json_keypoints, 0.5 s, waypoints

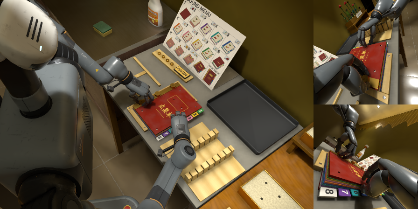R 423 260 43, 7 64 -77, 8 76 64, 12, tips 16 32 123, 25 61 125, 6 61 124, -14 61 121. L 286 383 50, 0 0 -100, -94 33 0, 21, tips 13 -31 122, 25 -60 122, 6 -76 125, -14 -43 57. Base. Camera 261 -396 1042, 8 61 -79, 99 -14 -1
{"right": {"points": [414.6, 183.6, 134.7, 422.0, 247.7, 32.2, 424.6, 272.5, 53.1], "thumb": [16.3, 32.1, 123.5], "index": [24.8, 61.2, 124.8], "middle": [5.6, 61.0, 124.4], "ring": [-13.9, 61.4, 120.8]}, "left": {"points": [286.4, 383.2, 170.4, 266.9, 390.2, 50.5, 305.2, 376.6, 50.4], "thumb": [12.7, -30.8, 121.6], "index": [24.8, -60.4, 121.9], "middle": [5.6, -75.6, 124.5], "ring": [-13.6, -43.0, 56.9]}, "base": [0.0, 0.0, 0.000]}

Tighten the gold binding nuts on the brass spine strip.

{"right": {"points": [416.4, 185.0, 133.7, 423.7, 249.4, 31.4, 426.2, 273.4, 51.6], "thumb": [17.0, 33.2, 123.2], "index": [24.6, 61.8, 124.7], "middle": [5.6, 60.3, 124.4], "ring": [-13.4, 60.7, 120.7]}, "left": {"points": [290.0, 386.0, 169.4, 278.1, 391.8, 49.5, 300.2, 382.4, 49.3], "thumb": [18.7, -64.8, 107.6], "index": [23.8, -44.4, 116.9], "middle": [5.6, -53.6, 117.3], "ring": [-13.4, -42.7, 57.3]}, "base": [0.1, 0.0, 0.000]}
